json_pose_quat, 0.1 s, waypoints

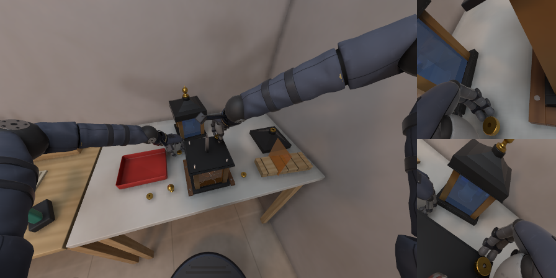R 560 -39 180, 0 0 -100, 97 26 0, 31, tips 15 24 124, 23 69 125, 6 70 125, -10 40 66, -22 39 59. L 613 159 15, 1 -1 -100, -78 63 -2, 34, tips 15 -22 124, 24 -71 126, 6 -71 126, -10 -40 66, -21 -39 60. Base. Head 0 45. Camera 131 0 589, 71 0 -70, 0 -100 0
{"right": {"position": [0.560, -0.039, 0.180], "rotation": [0.001, -0.610, -0.792, -0.001], "gripper": 0.031, "thumb": [0.015, 0.024, 0.124], "index": [0.023, 0.069, 0.125], "middle": [0.006, 0.070, 0.125], "ring": [-0.010, 0.040, 0.066], "little": [-0.022, 0.039, 0.059]}, "left": {"position": [0.613, 0.159, 0.015], "rotation": [0.003, -0.432, 0.902, -0.007], "gripper": 0.034, "thumb": [0.015, -0.022, 0.124], "index": [0.024, -0.071, 0.126], "middle": [0.006, -0.071, 0.126], "ring": [-0.010, -0.040, 0.066], "little": [-0.021, -0.039, 0.060]}, "base": [0.000, 0.000, 0.000], "head": [0.001, 0.782]}

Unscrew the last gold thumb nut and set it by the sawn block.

{"right": {"position": [0.561, -0.038, 0.180], "rotation": [0.001, -0.874, -0.486, -0.004], "gripper": 0.030, "middle": [0.006, 0.069, 0.125]}, "left": {"position": [0.614, 0.159, 0.014], "gripper": 0.035, "thumb": [0.016, -0.022, 0.125], "index": [0.024, -0.072, 0.126], "middle": [0.006, -0.072, 0.126], "little": [-0.021, -0.039, 0.059]}, "head": [0.008, 0.793]}
